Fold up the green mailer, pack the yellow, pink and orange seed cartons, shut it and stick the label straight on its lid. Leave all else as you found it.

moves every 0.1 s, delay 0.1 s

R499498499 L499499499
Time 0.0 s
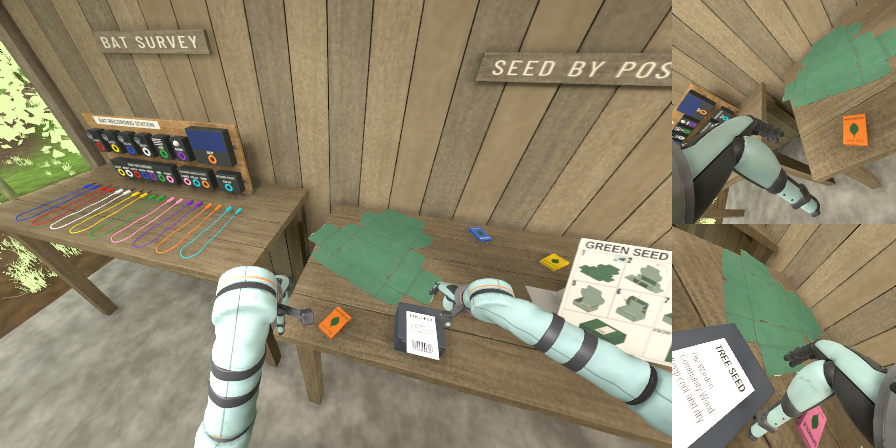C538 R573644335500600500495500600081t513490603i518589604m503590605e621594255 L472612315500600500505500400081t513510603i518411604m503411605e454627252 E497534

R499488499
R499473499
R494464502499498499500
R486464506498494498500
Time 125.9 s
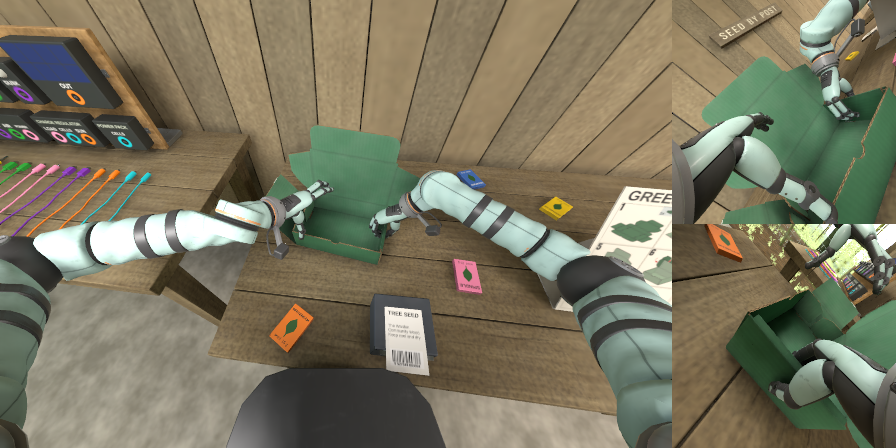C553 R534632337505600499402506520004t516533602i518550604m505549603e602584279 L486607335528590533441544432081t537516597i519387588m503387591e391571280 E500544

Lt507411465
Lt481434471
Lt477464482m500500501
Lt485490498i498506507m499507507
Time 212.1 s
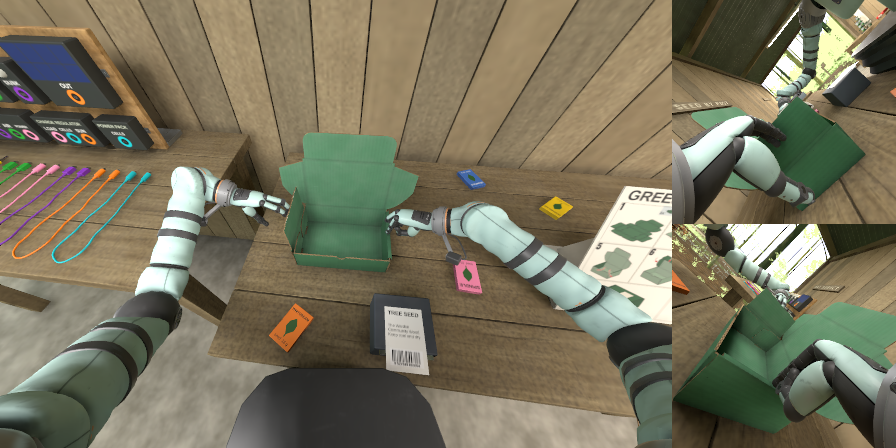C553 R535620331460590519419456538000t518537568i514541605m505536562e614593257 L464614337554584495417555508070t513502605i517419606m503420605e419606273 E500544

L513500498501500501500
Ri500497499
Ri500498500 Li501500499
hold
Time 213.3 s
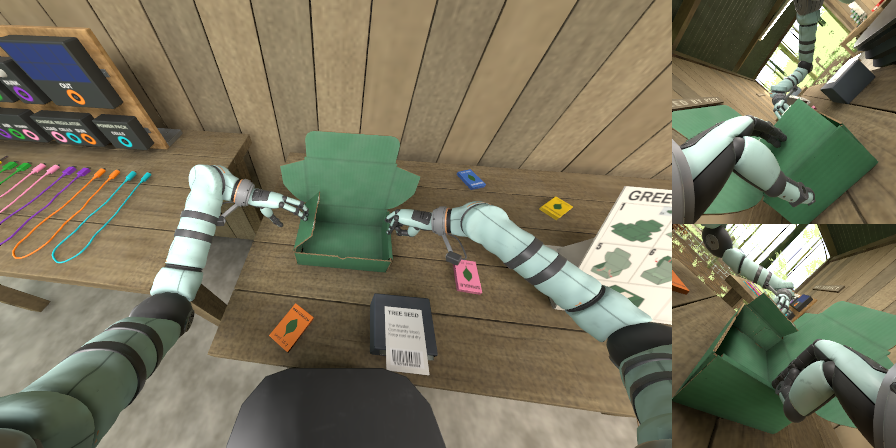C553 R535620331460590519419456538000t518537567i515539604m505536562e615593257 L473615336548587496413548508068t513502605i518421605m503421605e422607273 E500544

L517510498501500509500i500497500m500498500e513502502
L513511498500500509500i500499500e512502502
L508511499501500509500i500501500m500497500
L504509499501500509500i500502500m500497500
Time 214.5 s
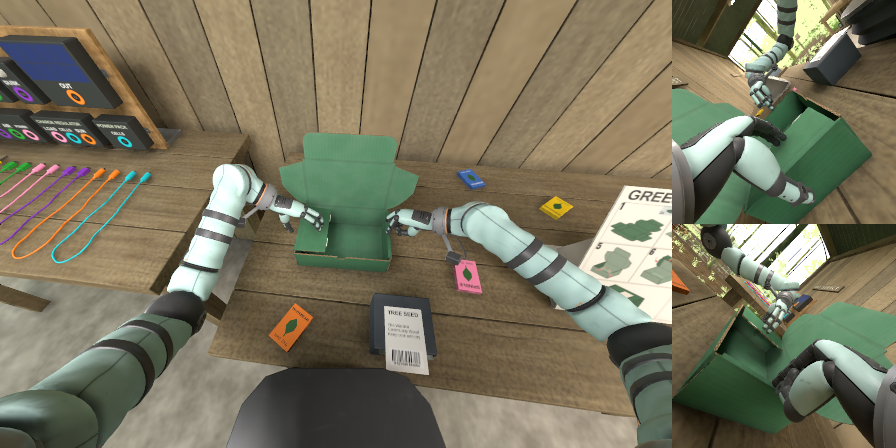C553 R535620331460590519419456538000t518537567i515541605m505536562e614593257 L479622335527596498404527509071t513502605i518419605m504417605e427608274 E500544

L503503500500500504500t500496500i500506500m500505500
L504503500500500505500t500496500i500506500m500505500
Ri500499499 L503502500501500506500t500496500i500506500m500505500
L503503500501500507500t500496500i500506500m500505500
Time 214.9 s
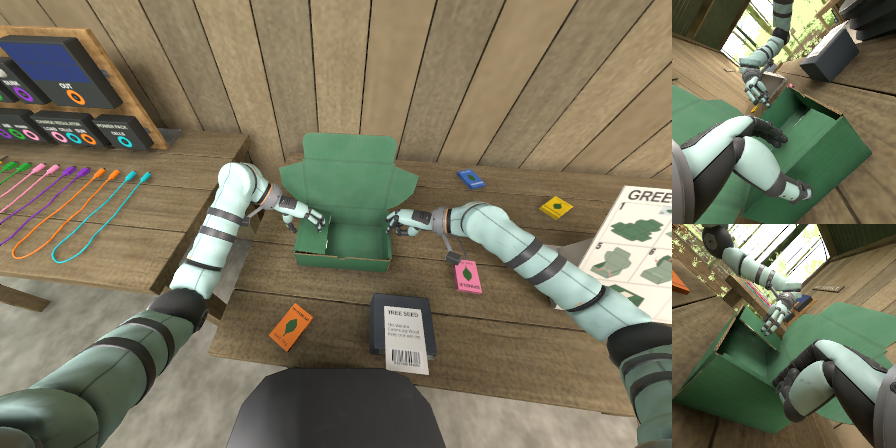C553 R535620331460590519419456538000t518537567i514541605m505536562e614593257 L480624336520598499402520509060t513497605i518426605m504423605e428607276 E500544

L503503499501500507500t500496500i499506500m500505500
Ri499503501 L501504499501500507500t500496500i499506500m500505500
L500505500500500507500t500496500i500506500m500505500
Ri500499500 L499505500500500507500t500496500i500501500m500505500
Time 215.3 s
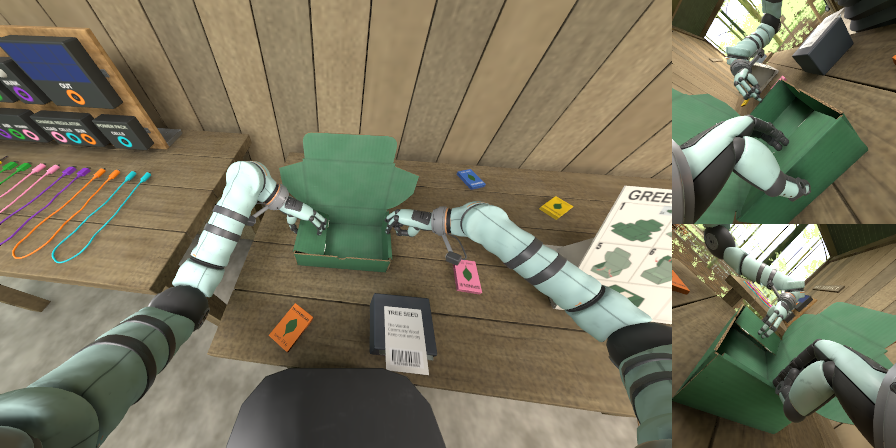C553 R535620331460590519419456538000t518537567i514542605m505536562e614593257 L481626336509600499401509510050t513492605i518431605m504429605e429606277 E500544

Ri500497499 L498506500501500507500t500496500i500499500m500505500
L497506500501499506500t500496500m499500500
Ri500497499 L498505499501500505500t500496500m500499500
Ri499500500 L498506499500500503500t500496500
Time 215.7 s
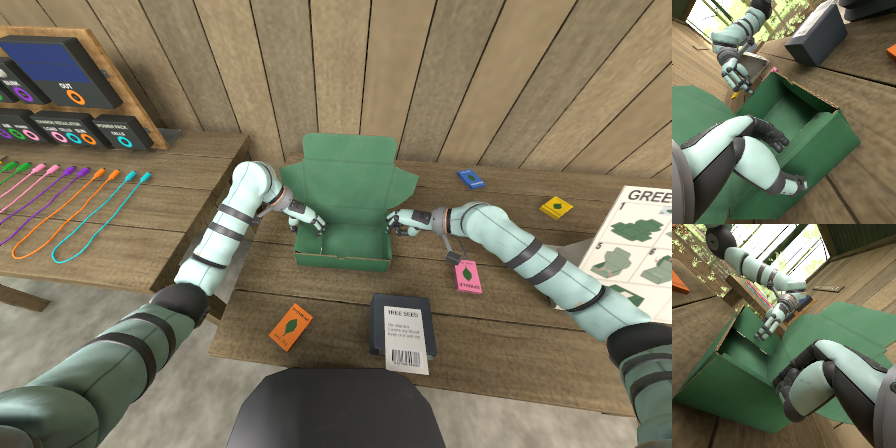C553 R535620331460590519419456538000t518537567i514541604m505536562e614593257 L480629336500600500400500510045t513488605i518431605m503430605e429605277 E500544

L498506499500500502500t500496500
Ri500498499 L498506499500500503500t500496500
Ri500497499 L498505500t500496500
Ri500499500 L497503500501500501500t500496500
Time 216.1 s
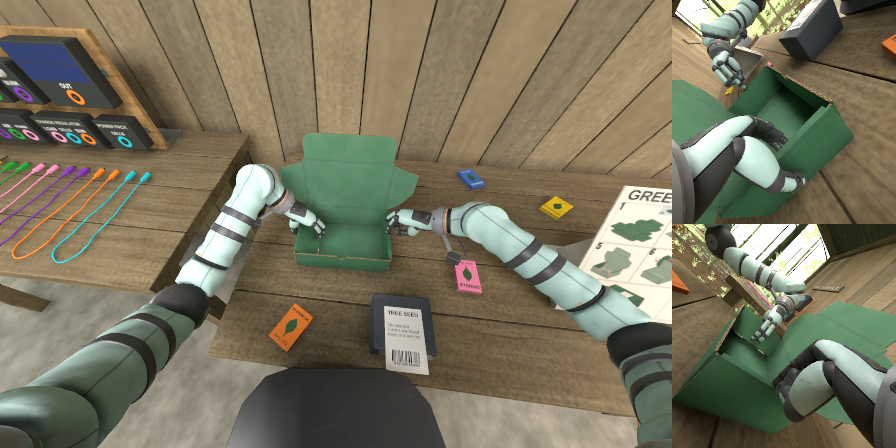C553 R535620331460590519419456538000t518537567i514541604m505536562e614593257 L479631336497600500400497509042t513485605i518430605m504429605e429606277 E500544

L496501499t500500499i500501501
Ri500498499 L496501500t500495499i500505500m500503500
Ri500497499 L496501500t500495499i500506500e503500500
L496500500e503500500
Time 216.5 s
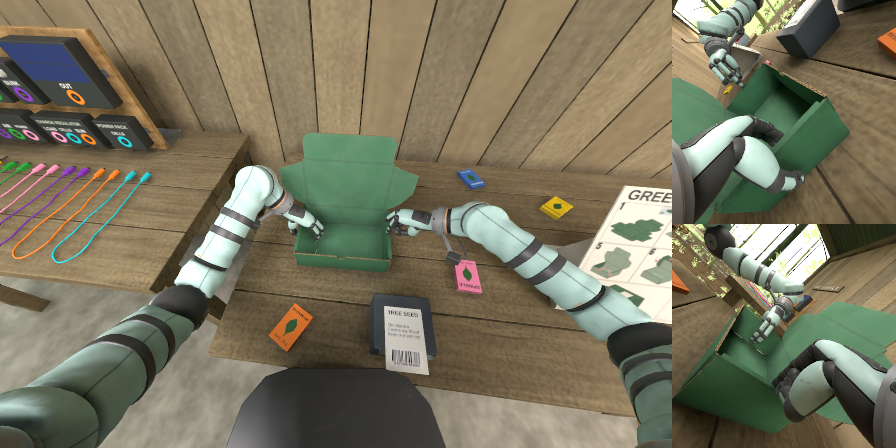C553 R535620331460590519419456538000t518537567i514540605m505536562e614593257 L478632336496600501401496509038t513481604i518431605m504430605e429606277 E500544

L496499500t500496500i500505500m500503500
Li500505500
Lt500498500i499506500m500503500
L499498499t500498499i499506499m500504499
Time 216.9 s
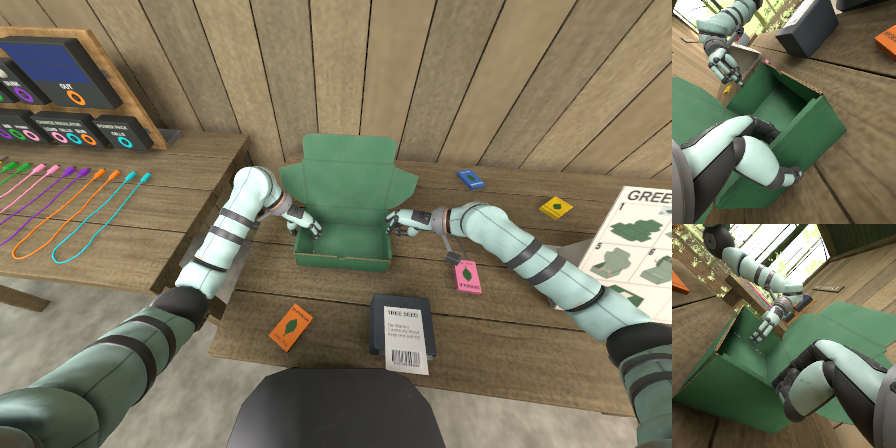C553 R535620331460590519419456538000t518537567i514540604m505536562e614593257 L477633336496600501401496509031t513477604i518433605m504432605e429607276 E500544

Lt500497499
Li500506499
R499499499500500500500 Lt500497500m500502500
Lt500496500i500505500m500502500
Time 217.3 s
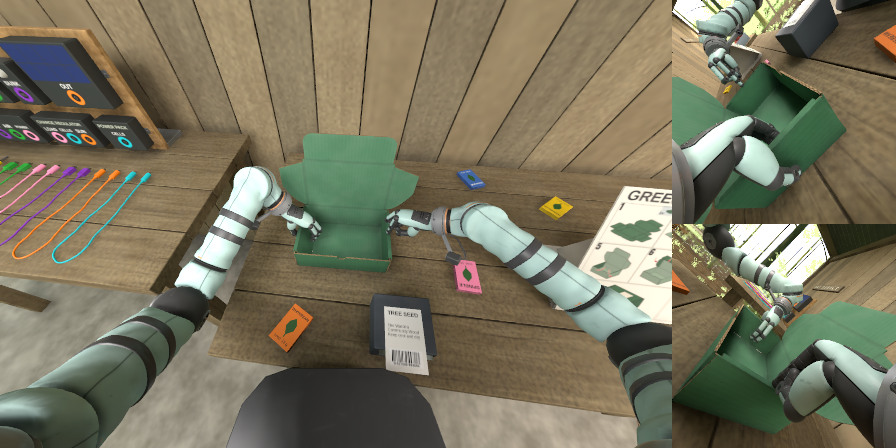C553 R535620331460590519419456538000t518537567i515540604m505536562e614593257 L477633336496600501401496509028t513476603i517436605m504435605e429607276 E500544

Lt500495499i500506500m500503500
R500499499i500499500 Lt501493498i500507499m500504499
Lt501491498i500508499
L500499499t501490497i500508498m500504499
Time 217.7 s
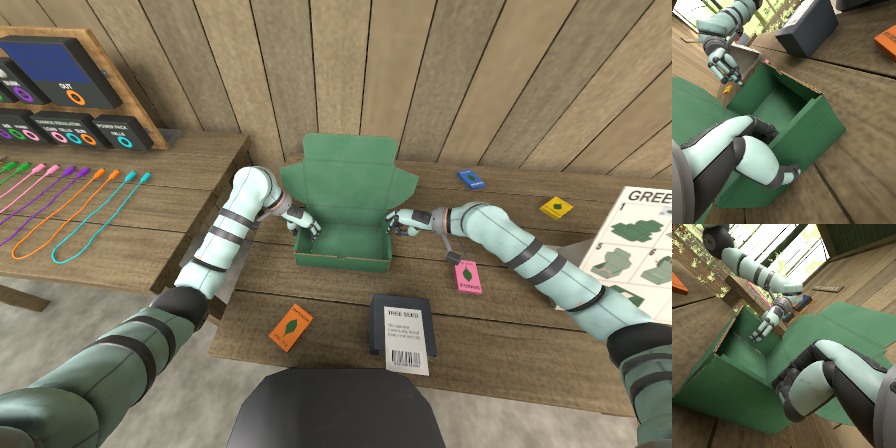C553 R535620331460590519419456538000t518537567i515539604m505536562e614593256 L477633336496600501401496509024t513474603i518438605m504437605e429607276 E500544

R500500499 Lt501490497i500508499
R500502499 L501497499t501488496i500509498m500504500
R500503500500500499500i500501500 L501496500499500500500t501487496i499510498
R501503500 Lt501486496i499510498
Lt501484495i499511498m500504499
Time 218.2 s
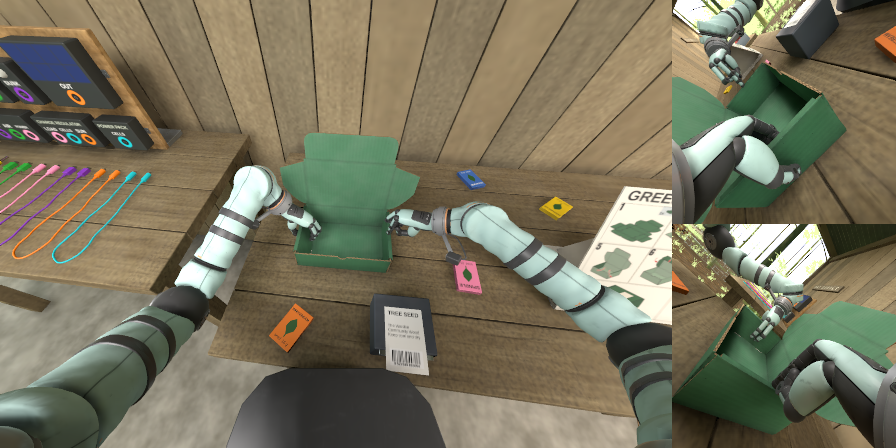C553 R535620331461590519419456538000t518537567i515539604m505536562e614593257 L478632336496600500401496509022t513474604i518439605m504439605e429606277 E500544

R500503499i499500500 Lt501483494i500512497m500505499
L500498500500500499500t502482493i500513497m500506499
Ri500501500 L499498500500500494500t502480493i500514497
Ri500501500 L498499500499500489500
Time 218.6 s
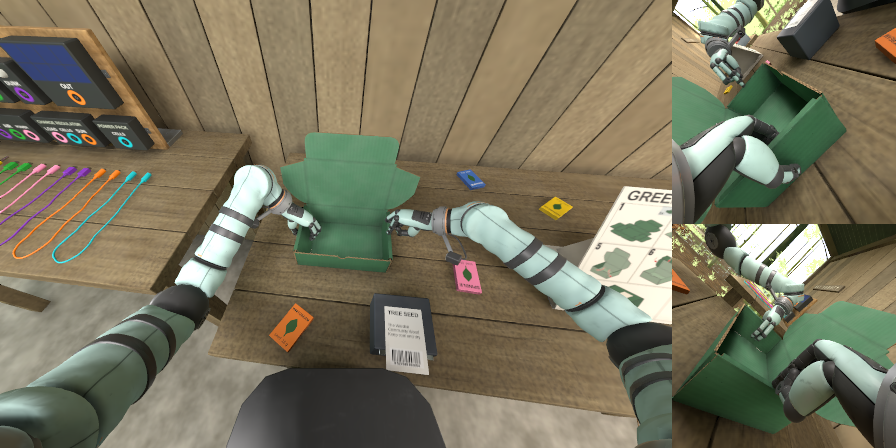C553 R535620331461590519419456538000t518537567i515539604m505536562e615593257 L478632336497600500400497509021t513473604i518440605m504440605e429606277 E500544

L497499500499500487500t502479492i499514496m500506498
Ri499502501 L497499499499500487500t502479491
L498499499499500492500t502478491i499515495
hold
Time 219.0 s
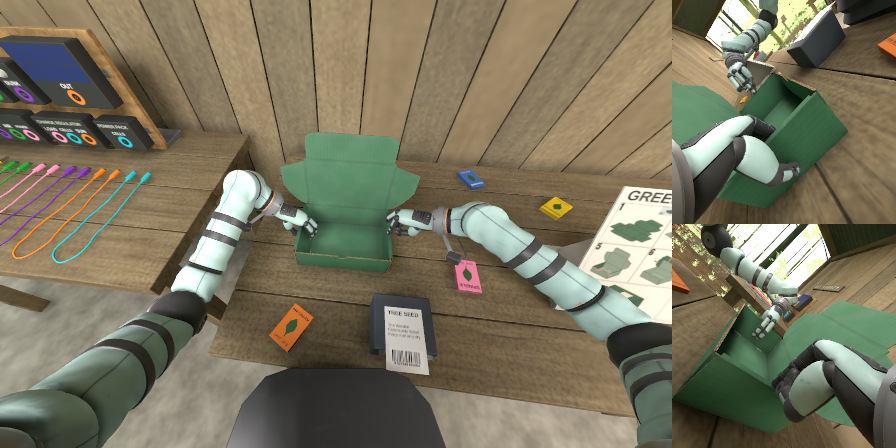C553 R535620331461590519419456538000t518537567i515539604m505536562e615593257 L477632336515599499402515509018t513471603i517441605m504440605e428608274 E500544

R500503500 Lt503478490i500517494m500508497
hold
Lt503477489i500517494
Lt503476489
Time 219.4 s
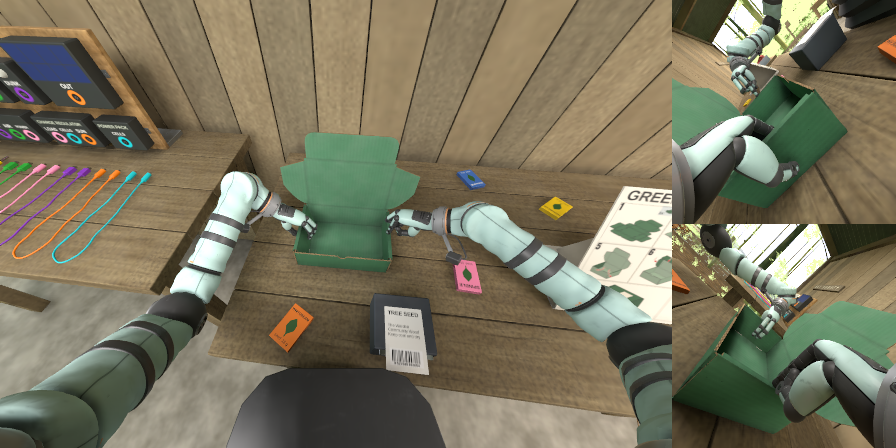C553 R535620331461590519419456538000t518537567i514540605m505536562e615593257 L477632336517599498402517509015t513470603i518443605m504442605e428608274 E500544

hold
Lt503474487i499518494m500507498
Lt503474487m500508498
Lt504474486i499518493m500508498
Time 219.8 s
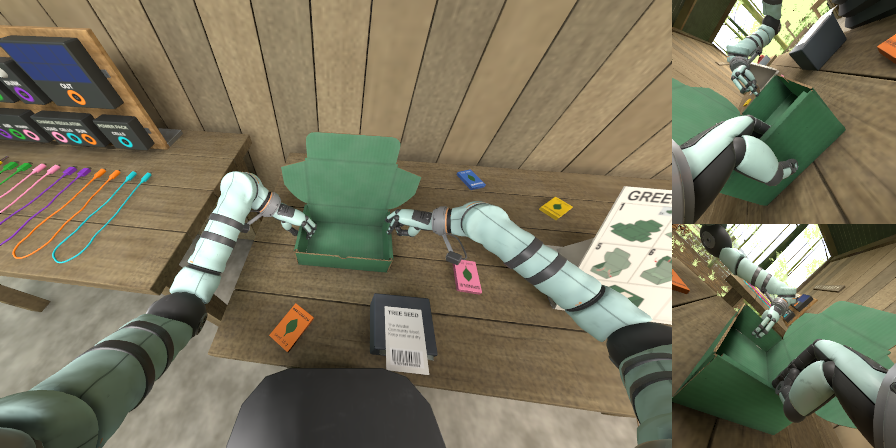C553 R535620331461590519419456538000t518537567i515539604m505536562e615593257 L476632336517599498402517509007t513466602i517447604m504446603e428608274 E500544

Ri499503501 L503498499501500506500t504474485i499517493m500506498
L503499499501500512500t504473484i500518492m500507498
Ri499504501 L503499499501500514500t505472483i500518492
L502498499501500514500t505471482i500520491m500508497
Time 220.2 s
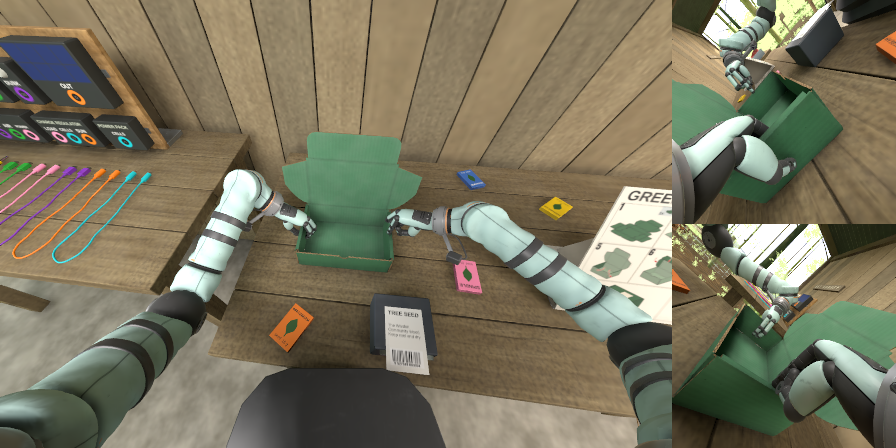C553 R535620331461590519418456538000t518537567i514540605m505536562e615593257 L477632336508600499401508509003t513465602i517449604m504448603e428607275 E500544

L500498499501500509500t504469481i497521491m500509497
Lt506469480i501522490
Ri499502501 Lt506468479m501510496
L499499499
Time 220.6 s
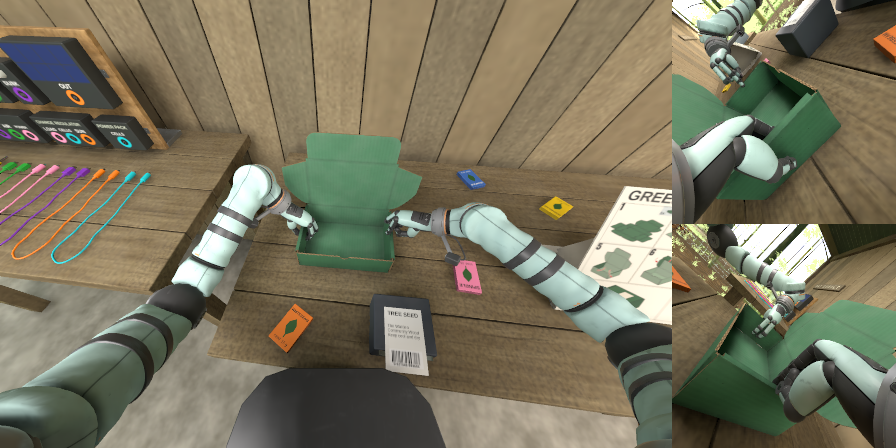C553 R535621331461590519419456538000t518537567i514541605m505536562e614593256 L477632336495600500401495509003t514464602i519449604m503448604e427605277 E500544

R500496499i500501500
R499485499
R496473500i500498499
R485471502500502500500i500498500
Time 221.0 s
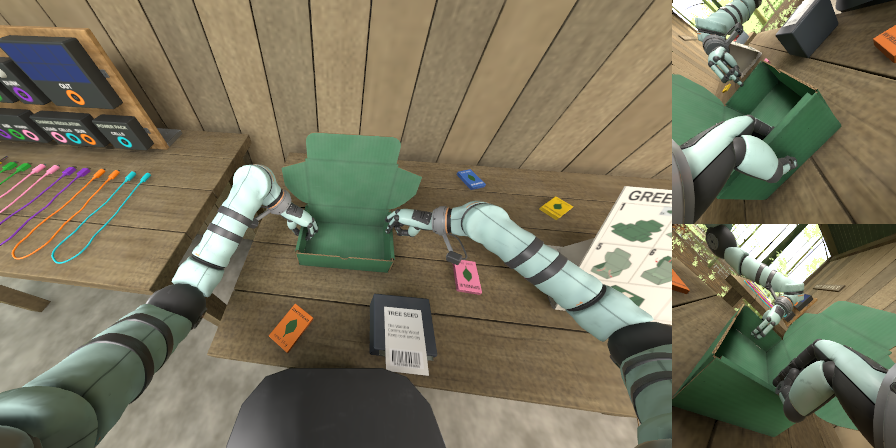C553 R535618331461590519418456538000t518537567i514542605m505536562e615592257 L477632336495600500401495509003t514464602i519449604m504448604e428605277 E500544

R472476506500504500500
R459484509500506500500
R452490511500507500500
R449493511500507500500e461516527
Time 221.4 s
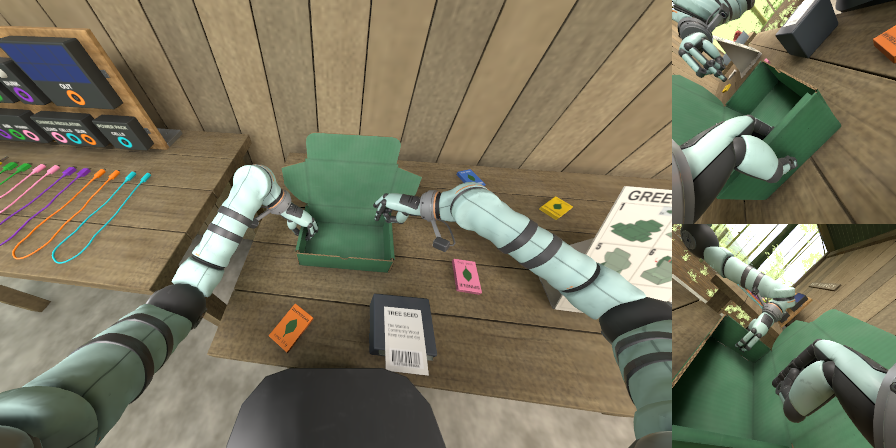C553 R524609334462590521421457543000t518537567i514541605m505536562e611589266 L477632336495600500401495509003t514464602i519449604m504448604e427605277 E500544

R449495511500507500500
R449498512501506500500
R450504513501505500500
R452510515
